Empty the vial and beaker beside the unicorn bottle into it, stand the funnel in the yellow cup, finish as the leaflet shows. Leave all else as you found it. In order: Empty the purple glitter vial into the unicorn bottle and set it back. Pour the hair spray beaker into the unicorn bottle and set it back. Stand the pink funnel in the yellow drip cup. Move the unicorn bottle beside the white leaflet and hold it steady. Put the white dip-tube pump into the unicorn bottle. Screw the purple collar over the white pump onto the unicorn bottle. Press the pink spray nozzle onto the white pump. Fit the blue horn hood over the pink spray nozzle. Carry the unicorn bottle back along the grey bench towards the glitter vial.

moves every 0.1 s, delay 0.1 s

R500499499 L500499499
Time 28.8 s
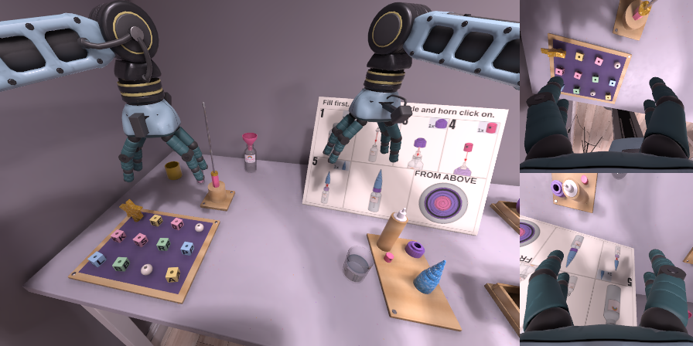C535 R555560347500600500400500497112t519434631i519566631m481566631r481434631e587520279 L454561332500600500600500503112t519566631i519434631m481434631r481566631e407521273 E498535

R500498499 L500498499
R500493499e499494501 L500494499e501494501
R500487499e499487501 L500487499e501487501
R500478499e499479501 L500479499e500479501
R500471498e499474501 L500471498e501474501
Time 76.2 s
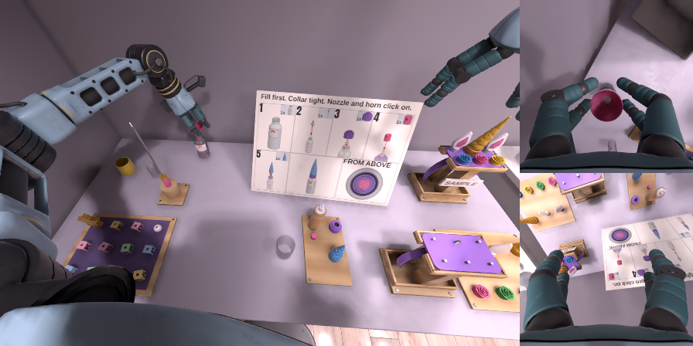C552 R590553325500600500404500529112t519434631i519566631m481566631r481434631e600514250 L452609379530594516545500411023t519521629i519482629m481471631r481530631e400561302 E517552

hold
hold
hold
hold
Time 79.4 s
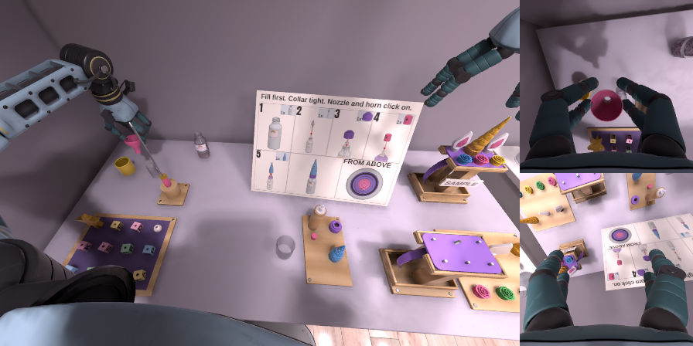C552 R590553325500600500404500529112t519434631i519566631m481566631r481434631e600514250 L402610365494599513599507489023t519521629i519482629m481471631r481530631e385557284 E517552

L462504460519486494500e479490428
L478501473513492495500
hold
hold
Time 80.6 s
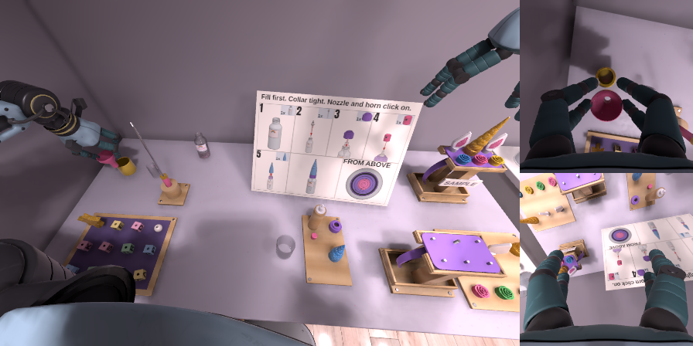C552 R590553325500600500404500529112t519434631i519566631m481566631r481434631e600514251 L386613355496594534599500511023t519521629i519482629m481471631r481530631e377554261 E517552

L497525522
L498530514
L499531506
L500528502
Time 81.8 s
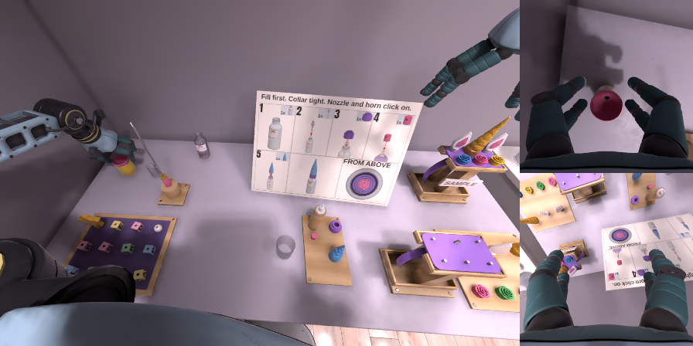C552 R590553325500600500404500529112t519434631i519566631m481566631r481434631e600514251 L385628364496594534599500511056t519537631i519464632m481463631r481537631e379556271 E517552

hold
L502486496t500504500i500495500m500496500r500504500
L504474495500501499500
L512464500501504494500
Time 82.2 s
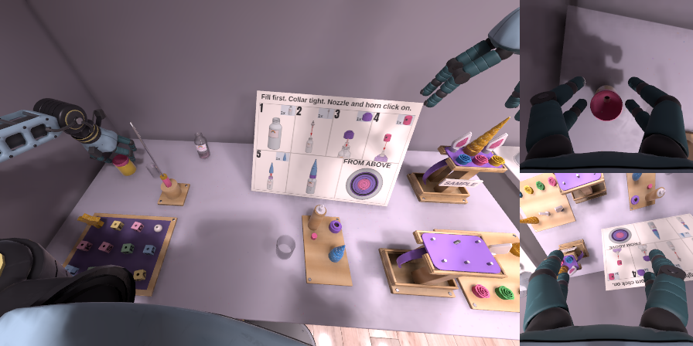C552 R590553325500600500404500529112t519434631i519566631m481566631r481434631e600514251 L385627363496594534599500511058t519538631i519463632m481462631r481537631e379556270 E517552

L522461508502507489500
L535456519504512482500
L546451526506515476500
L553446528510517472500
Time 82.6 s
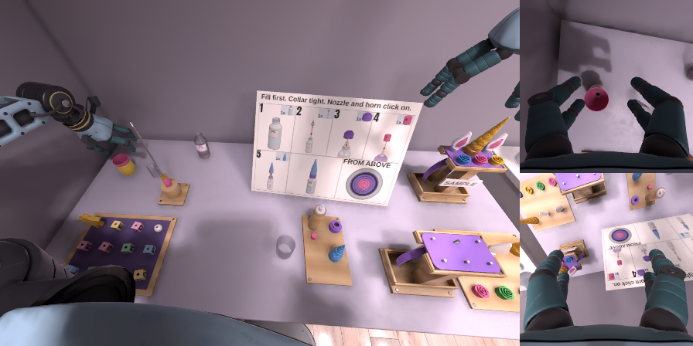C552 R590553325500600500404500529112t519434631i519566631m481566631r481434631e600514251 L391616365507593536599491505065t519541631i519459632m481459631r481541631e379555270 E517552

L557443528514518469500
L559440525518517468500
L560440522520515468500
L561439519523513468500
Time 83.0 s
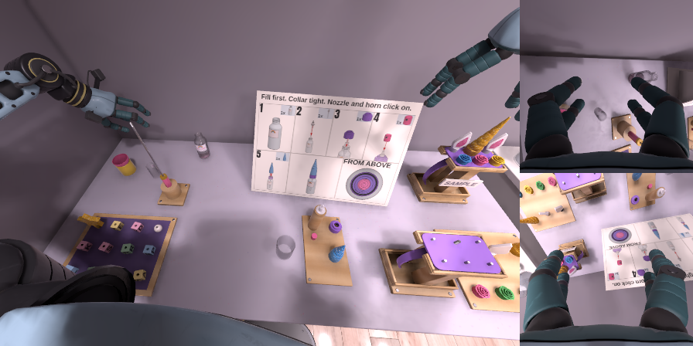C552 R590553325500600500404500529112t519434631i519566631m481566631r481434631e600514251 L408599374541581542591462484065t519541631i519459632m481459631r481541631e380555274 E517552

L561439516525510468500
L561438512527506469500
L561438508528502469500
L562438505528497471500
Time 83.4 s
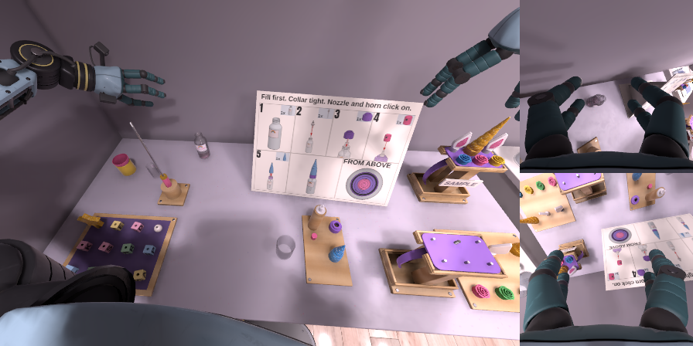C552 R590553325500600500404500529112t519434631i519566631m481566631r481434631e600514251 L428580380569551551571442461065t519541631i519459632m481459631r481541631e381555275 E517552

L562439502528492473500
L563442500525485478500
L562446499522478482500
L558459497516472490500
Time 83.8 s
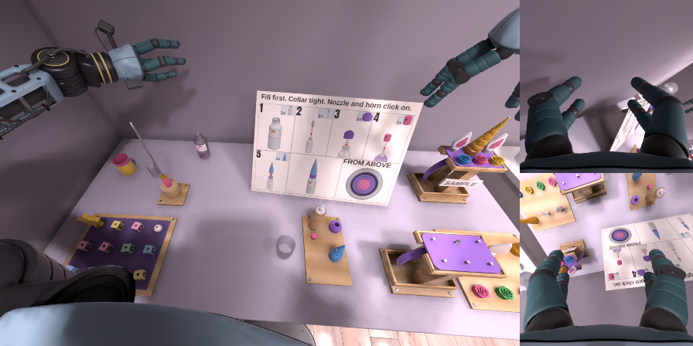C552 R590553325500600500404500529112t519434631i519566631m481566631r481434631e600514251 L447560383575512565556437446065t519541631i519459632m481459631r481541631e380555274 E517552

L552475495510468497500
L543500492504466505500
L535522489500465511500e519503538
Re499499501 L524546485499464515500e523505540
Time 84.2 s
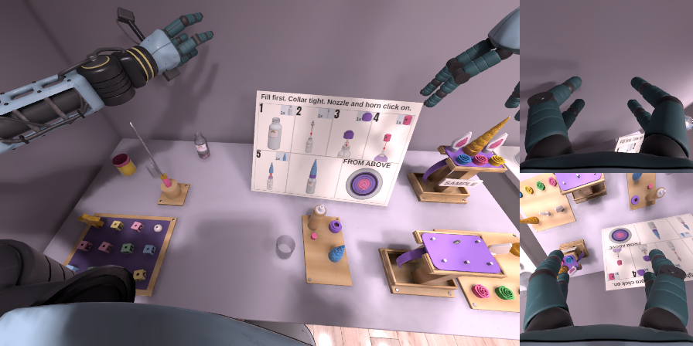C552 R590553325500600500404500529112t519434631i519566631m481566631r481434631e600514251 L463549383552496585567440456066t519541631i519459632m481459631r481541631e383555280 E517552

L514564481498465518500
L504576477497467520500
L497582475496470520500
L491584474495473520500
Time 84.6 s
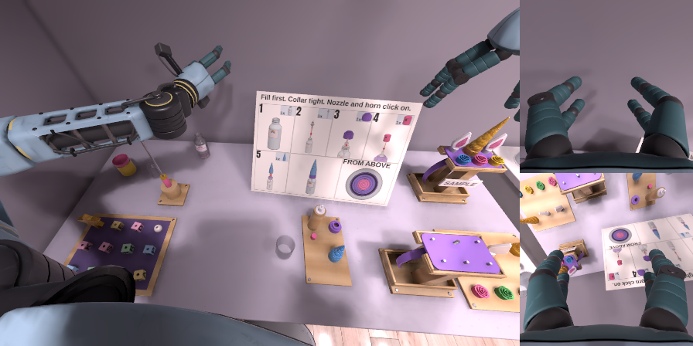C552 R590554325500600500404500529112t519434631i519566631m481566631r481434631e600514251 L468567379518504598587453486066t519541631i519459632m481459631r481541631e390558291 E517552

L488585474495474519500e534529530
L486585474495476519500e536531527
L484584474495476519500
L482583475494477519500
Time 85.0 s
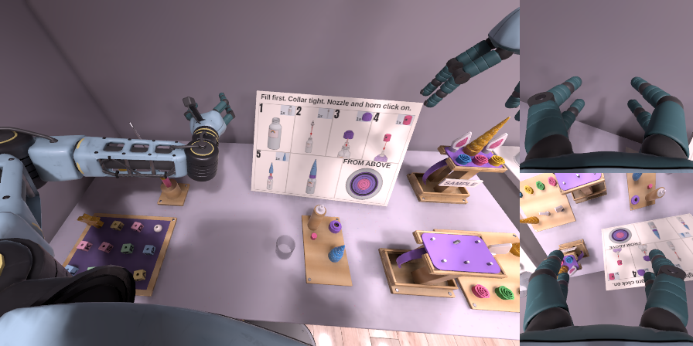C552 R590553325500600500404500529112t519434631i519566631m481566631r481434631e599514250 L465592372489510599595472514066t519541631i519459632m481459631r481541631e399566301 E517552

L481580476494478518500
L482570480495481516500
L484557485496485513500
L489536491498490508500
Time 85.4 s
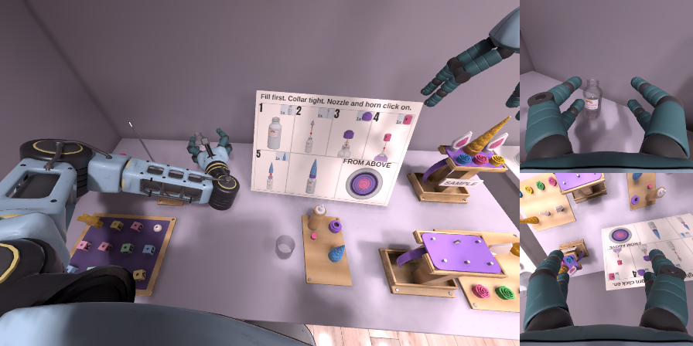C552 R590553325500600500404500529112t519434631i519566631m481566631r481434631e599513250 L458617365464511593593492537066t519541631i519459632m481459631r481541631e410577305 E517552

hold
L497507497499498502500
hold
hold
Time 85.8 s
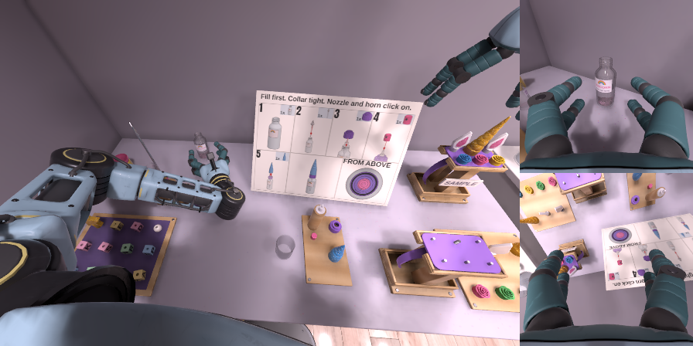C552 R590553325500600500404500529112t519434631i519566631m481566631r481434631e599513250 L455626363456510589589499545066t519541631i519459632m481459631r481541631e414582306 E517552

hold
hold
hold
hold
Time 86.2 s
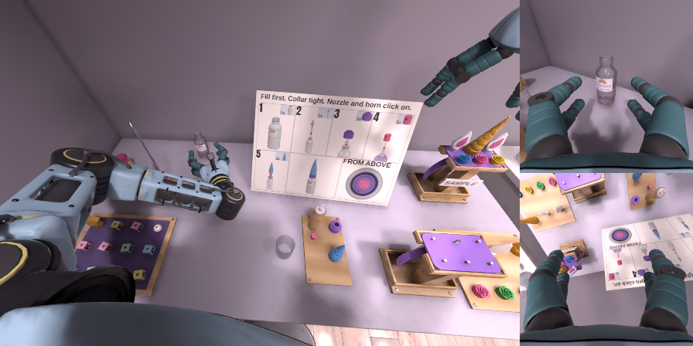C552 R590553325500600500404500529112t519434631i519566631m481566631r481434631e599513250 L455627363456510589589500545066t519541631i519459632m481459631r481541631e414582306 E517552

L499500500
hold
hold
hold
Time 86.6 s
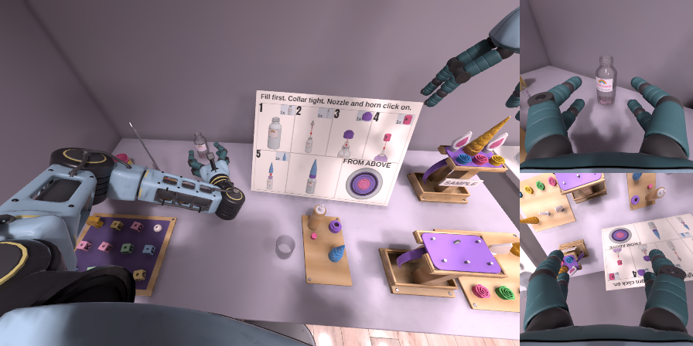C552 R590553325500600500404500529112t519434631i519566631m481566631r481434631e599513250 L455627363456510589589500545066t519541631i519459632m481459631r481541631e414582306 E517552

L495503508
L491507517
L487510526500500499500
L485511529
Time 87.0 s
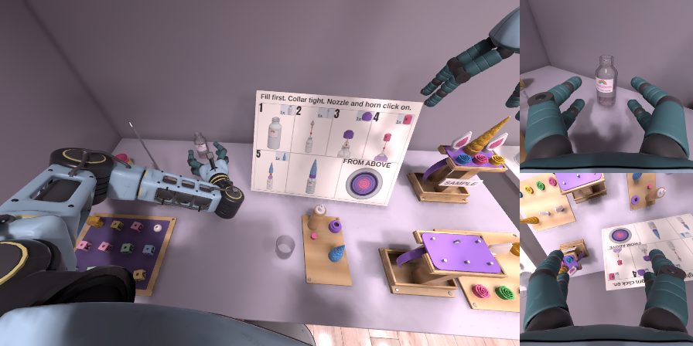C552 R590553325500600500404500529112t519434631i519566631m481566631r481434631e599513251 L454628365455510589589500545066t519541631i519459632m481459631r481541631e414582306 E517552

L485511528
L487509524
L491506516
hold
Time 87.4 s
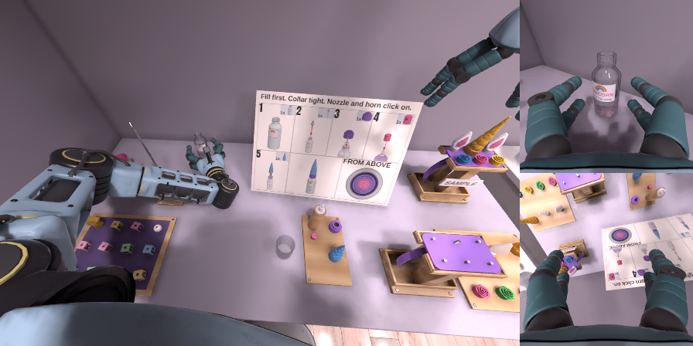C552 R590553325500600500404500529112t519434631i519566631m481566631r481434631e599513250 L450631374455510589589500545066t519541631i519459632m481459631r481541631e414582306 E517552

hold
Lt500494500i500505500m500506500r500494500
Lt500488500i500511500m500512500r500488500
Lt500488500i500511500m500512500r500488500
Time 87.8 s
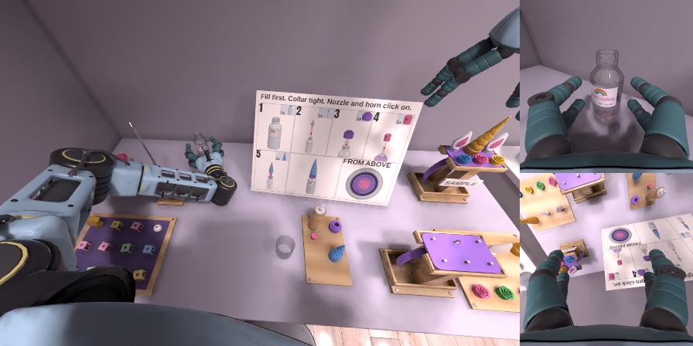C552 R590553325500600500404500529112t519434631i519566631m481566631r481434631e599513250 L448632376456511589589500545064t519540631i519459632m481460631r481540631e414582306 E517552

Lt500488500i500512500m500512500r500488500
Lt500490500i500512500m500512500r500488500
Lt500494500i500506500m500505500r500495500
Lt500498499i500502499m500502499r500499499
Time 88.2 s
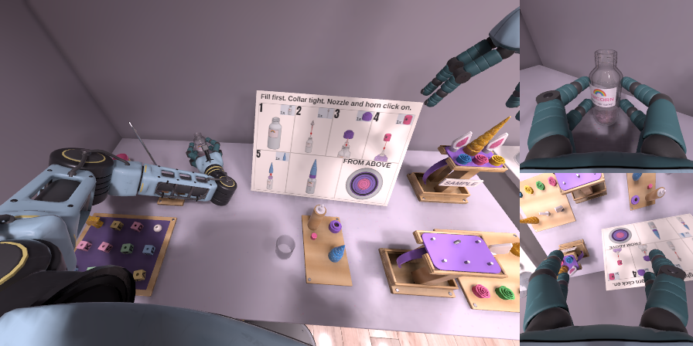C552 R590553325500600500404500529112t519434631i519566631m481566631r481434631e599513250 L448632376456511589589500545037t519526632i519472632m481472631r481527631e414582306 E517552

Lt500491497i500515496m500515496r500486496
Lt500483494i500527490m500527490r500474491
Lt500477491i500534485m500534485r500467486
Lm500533486
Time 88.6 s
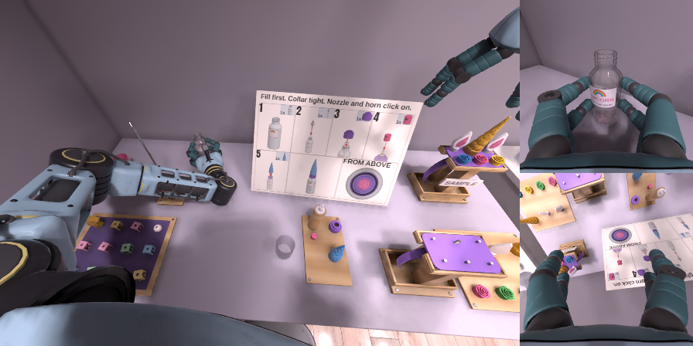C552 R590553325500600500404500529112t519434631i519566631m481566631r481434631e599513250 L448632376456511589589500545034t519524631i519474631m481473631r481526631e414582306 E517552

L500500499499500500500t500479492i500532486
hold
L500500499499500499500
hold
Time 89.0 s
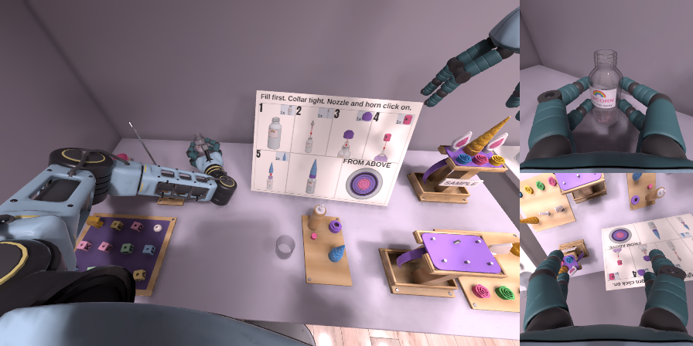C552 R590553325500600500404500529112t519434631i519566631m481566631r481434631e599513250 L448632377456511589589500545033t519524631i519474631m481474631r481525631e414582306 E517552

hold
hold
R489508497500497500500t500512500i500488500m500488500r500512500 L503490495500501500500
R477517495499493500500 L508482490500505500500
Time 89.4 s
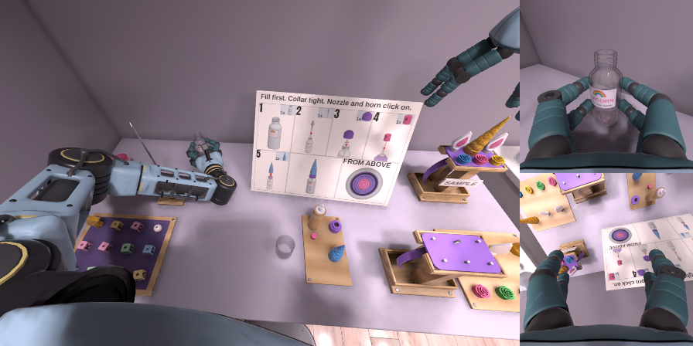C552 R590553325500600500404500529112t519434631i519566631m481566631r481434631e599513251 L448632377456512589589499545033t519524631i519474631m481474631r481525631e414582306 E517552

R462530492499489500500t500511500i500489500m500489500r500511500 L519478476500512501500
R451538489499485500500t500510499i500490499m500490499r500510499 L529480462500520501500
R444544486499483500500t500511500i500490500m500490500r500510500e500504505 L538485449500526501500e483489493
R440548485500481500500t500511500i500489500m500489500r500511500e496503509 L544489442500530501500
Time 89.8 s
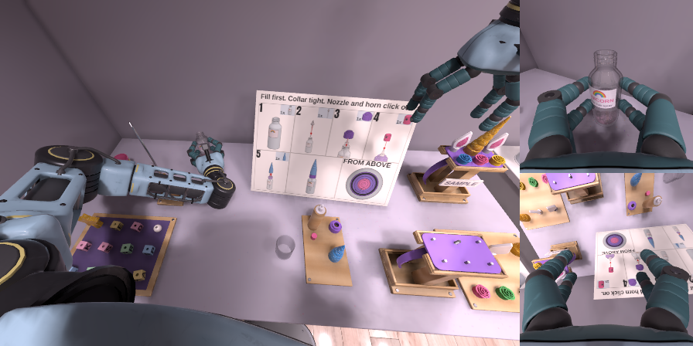C552 R581561324500600499402501520088t519448631i519553632m481553632r481447632e600514250 L453627371465512593593500535033t519524630i519474631m481474631r481525631e410579304 E517552

R438550484500481500500t500512500i500489500m500489500r500511500 L546492438500532501500
R438551484500481501500t500511500i500489500m500489500r500511500 L547494436499533500500
R438551484500481501500t500512500i500489500m500489500r500511500 L548495436499534500500
R439551483501481501500t500512500i500489500m500489500r500511500e485507522 L549496436499535500500
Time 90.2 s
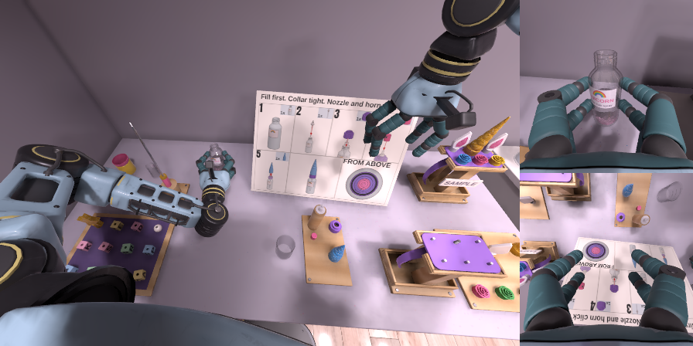C552 R562576320502600499400502500061t519463631i519540631m481540631r481460631e599515254 L468624353496513599600501504033t519524630i519474631m481474631r481525631e405577302 E517552

R442551483501481501500t500511500i500488500m500488500r500512500e482508524 L552498439499535500500
R446550484501483502500t500506500i500489500m500489500r500511500e480509524 L554500442499536500500
R457546487501486502500t500504500i500494500m500494500r500506500e482511522 L558505447499537499500
R468538490501490502500t500504499i500495499m500495499r500505499 L559509453499536499500
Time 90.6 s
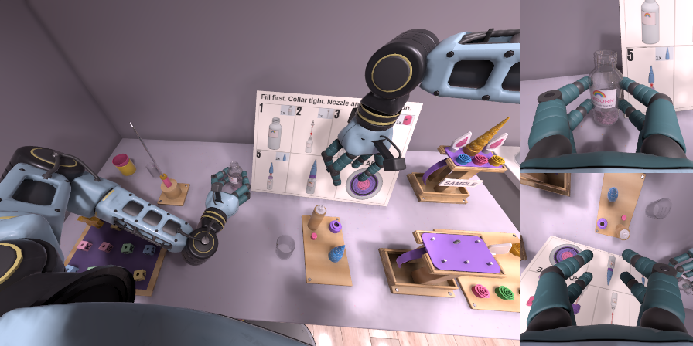C552 R544592315502600499402502480036t519476631i519527632m481527632r481473632e594518261 L484624335532514594595501468033t519524630i519474631m481474631r481525631e404577301 E517552

R481526493t500501500i500498500m500498500r500502500 L552515462499532500500
L541518472499526501500
Ri500499500m500499500 L526520482
R499501499500499501500 L514519490
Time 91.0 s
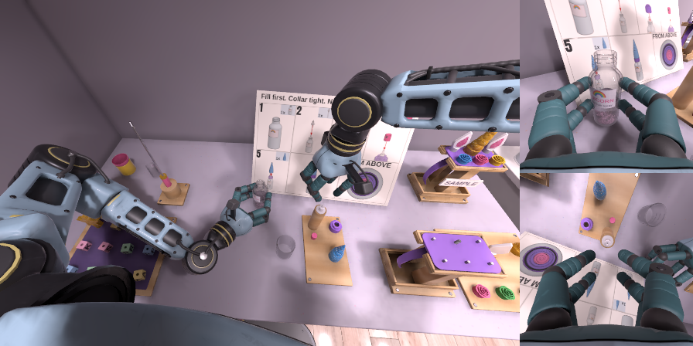C552 R536601313501600500404501472030t519478631i519523631m481523631r481477631e590520265 L501627322561515578578500438033t519524630i519474631m481474631r481525631e408578303 E517552

R500500499 L506514495500504500500
hold
hold
hold
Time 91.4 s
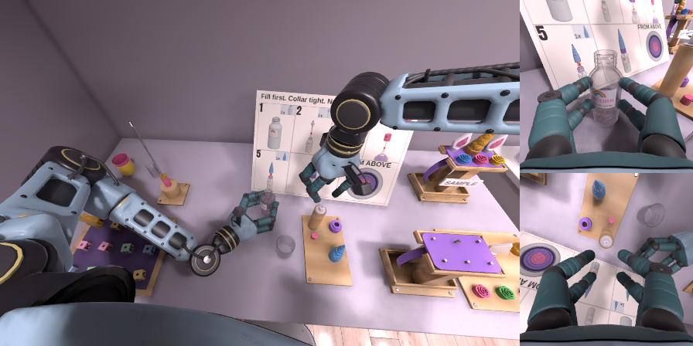C552 R536602313500600500404500471030t519477631i519523631m481523631r481477632e590520265 L505632320567515573573500432033t519524630i519474631m481474631r481525631e410580304 E517552

hold
hold
hold
hold
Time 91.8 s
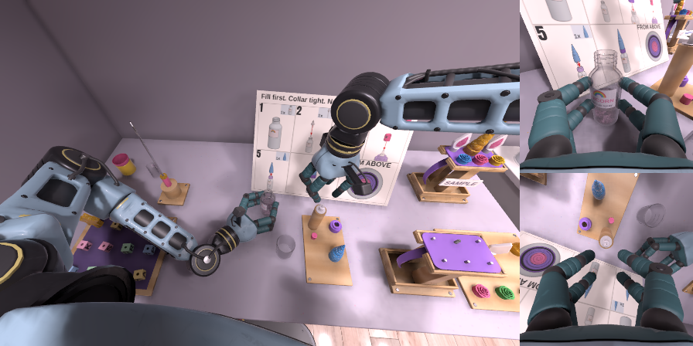C552 R536602313500600500404500471030t519477631i519523631m481523631r481477632e590521265 L505632320567515572573500432033t519524630i519474631m481474631r481525631e410580304 E517552

R501499499
hold
hold
R501508499
